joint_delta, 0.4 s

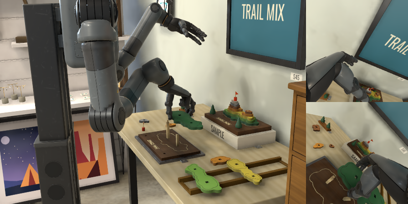R joints 0 12 -66 114 -24 -78 43, 358 78 132, 4 -5 -100, 92 40 2, 71, tips 16 4 124, 28 91 125, 6 91 124, -14 43 56. L joints 1 18 35 135 50 -90 60, 490 378 405, 43 -72 -54, -78 -60 17, 96, tips 17 13 122, 29 -106 123, 6 -107 125, -18 -107 121. Torso joints 834. Base. Camera 111 -1261 566, 10 96 -27, 99 -11 -3

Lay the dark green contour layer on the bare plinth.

R513458418454446453597485t503529497i499485500m500486498r500500500 L500500498500498501501500 B500500500
